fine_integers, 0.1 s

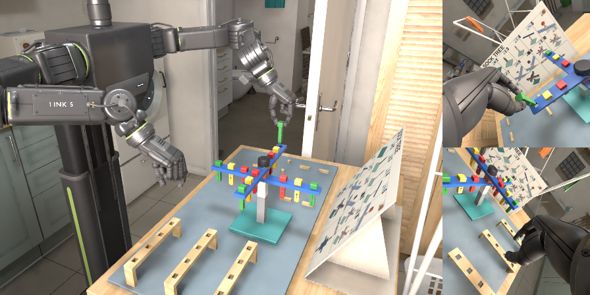R 447 -258 1071, 0 0 -100, 97 26 0, 16, tips 13 20 104, 12 59 106, 6 36 62, -8 33 55, -18 32 50. L 588 95 1115, 1 0 -100, -100 1 -1, 5, tips 13 -25 104, 14 -49 105, 6 -38 53, -9 -36 47, -18 -35 43. Base. Camera 860 -811 1476, -41 80 -43, 89 45 -2
44698,-25758,107124,19092,24906,24,1560,1272,1976,10412,1234,5945,10559,568,3646,6207,-808,3349,5522,-1763,3246,5012,58809,9544,111483,-22034,22331,-68,547,1326,-2550,10393,1355,-4917,10514,575,-3797,5306,-885,-3566,4679,-1838,-3539,4294,0,0,0

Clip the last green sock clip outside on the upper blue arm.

44690,-25776,107126,19092,24901,22,1566,1287,1950,10413,1221,5924,10557,565,3663,6158,-814,3376,5438,-1744,3245,5027,58997,9757,111219,-22302,22212,58,0,1467,-3666,10082,1527,-3795,10186,572,-3743,5369,-854,-3541,4679,-1806,-3537,4300,-4,7,1
